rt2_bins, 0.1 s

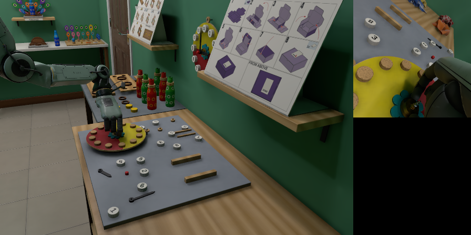R 483 -182 47, 0 0 -100, -55 -84 0, 13, tips 15 34 128, 25 78 131, 8 54 75, -14 51 68. Base. Camera -303 -932 610, 79 45 -42, 51 -86 2

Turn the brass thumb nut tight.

0 128 128 128 128 128 130 216 128 128 128 128 128 128 128 128 128 128 128 128 128 128 128
